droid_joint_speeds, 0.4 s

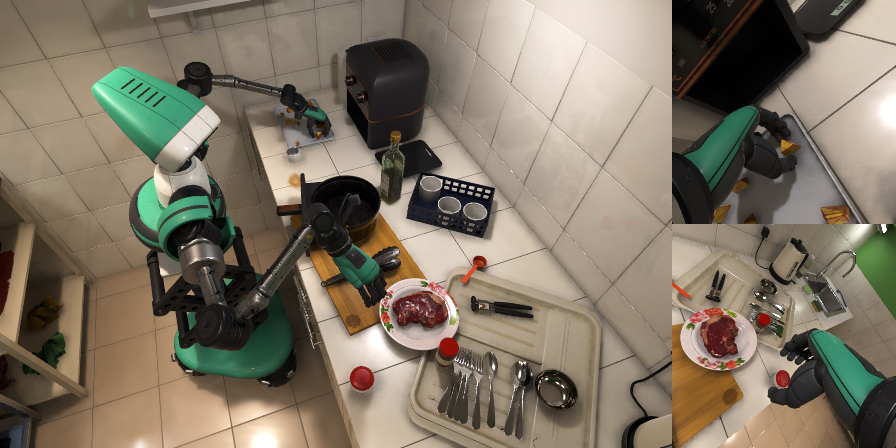R joints 118 92 -75 108 64 -110 58, 391 -532 262, -1 0 -100, 55 -84 0, 54, tips 15 12 124, 21 81 126, 4 81 126, -12 82 122, -27 84 109. L joints 120 68 -124 98 80 -42 28, 573 336 19, -1 0 -100, -99 14 1, 30, tips 15 -24 125, 24 -71 125, 6 -68 125, -10 -40 66, -22 -39 60. Torso joints 238. Base. Camera 171 -998 1123, 20 60 -77, 93 -36 -4

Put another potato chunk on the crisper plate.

[0.00, 0.00, 0.00, 0.00, 0.00, 0.00, 0.00, 0.44, 0.000, 0.000, 0.000, 0.000, 0.000, 0.000, 0.000, 0.000, 0.000, 0.000, 0.000, 0.000, 0.000, 0.000, 0.000, 0.00, -0.01, 0.00, -0.01, 0.01, 0.00, -0.01, 0.83, 0.000, -0.015, 0.000, 0.000, 0.014, 0.000, 0.000, 0.019, 0.000, 0.000, 0.000, 0.000, 0.000, 0.000, 0.000, 0.000, 0.000, 0.000, 0.000]
